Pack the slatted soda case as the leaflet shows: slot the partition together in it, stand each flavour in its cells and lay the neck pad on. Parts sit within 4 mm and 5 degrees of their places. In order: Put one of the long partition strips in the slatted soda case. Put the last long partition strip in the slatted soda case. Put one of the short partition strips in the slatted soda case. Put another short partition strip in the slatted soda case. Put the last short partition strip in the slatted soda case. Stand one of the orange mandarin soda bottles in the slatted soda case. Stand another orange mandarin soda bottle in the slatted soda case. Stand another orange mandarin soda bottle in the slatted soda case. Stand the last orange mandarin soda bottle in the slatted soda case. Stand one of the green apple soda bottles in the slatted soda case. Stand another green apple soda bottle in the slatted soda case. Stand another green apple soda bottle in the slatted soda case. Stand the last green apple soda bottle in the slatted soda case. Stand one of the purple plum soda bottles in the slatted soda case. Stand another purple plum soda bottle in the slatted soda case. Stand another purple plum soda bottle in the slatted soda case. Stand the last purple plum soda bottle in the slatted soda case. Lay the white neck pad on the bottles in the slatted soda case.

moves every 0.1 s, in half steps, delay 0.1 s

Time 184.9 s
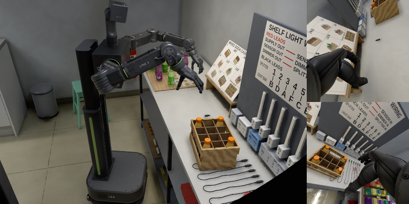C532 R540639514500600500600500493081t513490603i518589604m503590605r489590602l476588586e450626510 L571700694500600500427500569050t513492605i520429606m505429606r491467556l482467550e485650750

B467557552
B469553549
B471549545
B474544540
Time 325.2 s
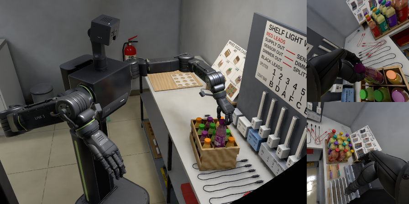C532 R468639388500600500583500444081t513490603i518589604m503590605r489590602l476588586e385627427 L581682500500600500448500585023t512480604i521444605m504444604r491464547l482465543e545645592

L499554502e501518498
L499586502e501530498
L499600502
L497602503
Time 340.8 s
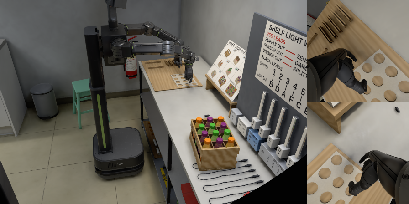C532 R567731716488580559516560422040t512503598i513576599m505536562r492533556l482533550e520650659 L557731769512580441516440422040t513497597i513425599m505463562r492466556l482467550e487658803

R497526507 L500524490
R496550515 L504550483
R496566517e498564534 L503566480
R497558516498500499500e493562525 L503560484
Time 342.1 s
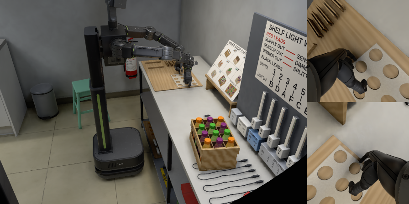C532 R567743721488581558516559421041t513503598i512578598m505536562r492533556l482533550e519661666 L558743764512580442517440421041t513497597i512423598m505463562r492466556l482467550e490665796

R496490502i501496501 L498492496
R496478502 L498478496i500502500
R497456500i501495501 L498456496i500503500e503474505
R496432499 L497432495e501460511
R492404491502498501500i500494501 L489406488i501505501e499438517
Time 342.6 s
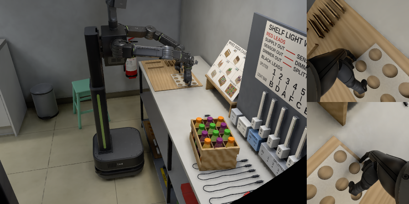C532 R567739721488580558516559421041t512503598i513577598m505536562r492533556l482533550e520657663 L558739764512580442517440422042t513497597i512422598m505463562r492466556l482467550e490661798

R485386480 L482384478i501506501e498418519
R476376466502496501500i500494500 L470376463498496499500
R469376455502494501500i501494500 L462374452i500507500e492388504
R465380448500492500500i501494500e484418428 L452380441499494502500i500507500e492392494
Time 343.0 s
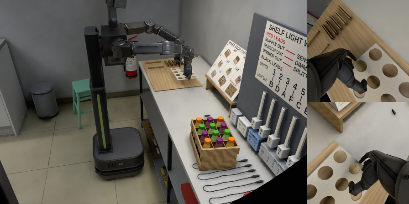C532 R565720718488580558517560422041t512503598i512577599m505536562r492533556l482533550e520644653 L555720760514580442517440422042t513497597i513422598m505463562r492466556l482467550e489646802

R463386444502490501500i501494500e477416433 L451384440499494502500e490388484
R465400448502492501500i500493500e474422446 L453398444499494502500i501508500e490412484
R470418458502494501500e474432462 L462416454499494502500e490430484
R479448475e484454482 L475448470
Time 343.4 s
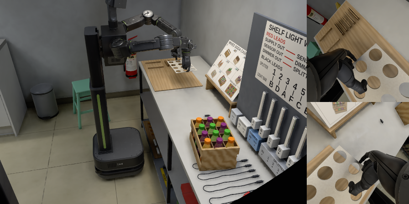C532 R559702708486580558521560423041t512503598i513576598m505536562r492533556l482533550e515630642 L548702751516580442520440422041t512497597i512423598m505463562r492466556l482467550e486629800

L487474484
R496492499
Ri501493500
Li501507500
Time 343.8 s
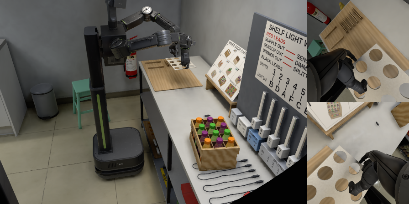C532 R558697706485580558522560423041t512503598i512576598m505536562r492533556l482533550e514627641 L546697749516580443522440423041t512497597i513424598m505463562r492466556l482467550e486626799

Ri501493499
hold
B500497500
B500492499
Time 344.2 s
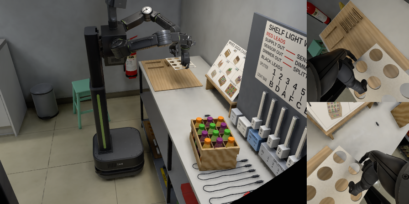C532 R558697706485580558522560423040t512503598i513575598m505536562r492533556l482533550e514627641 L545697749516580443522440423041t512497597i513424598m505463562r492466556l482467550e486626799

B501485497
B501479496
Ri501494501 B501473496
B501467495
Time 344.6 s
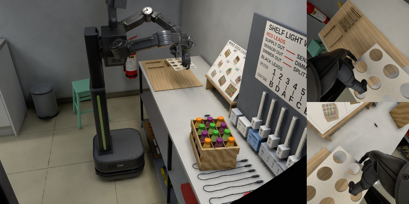C532 R559697698485580558521560422040t512503598i513575598m505536562r492533556l482533550e515627632 L547697742515580442521440423041t512497597i513424598m505463562r492466556l482467550e488626790

Li500507500 B501462494
Li500507501 B501457493
Ri500493500 B501452492
B502447491
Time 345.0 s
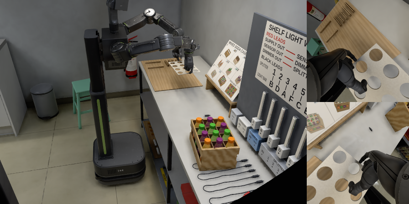C532 R563697680486580558520560422040t512503598i513576598m505536562r492533556l482533550e518627613 L551697723514580442520440422041t512497597i513424599m505463562r492466556l482467550e494626771

B502443490
B502439490
B502436489
Li500507499 B502433489
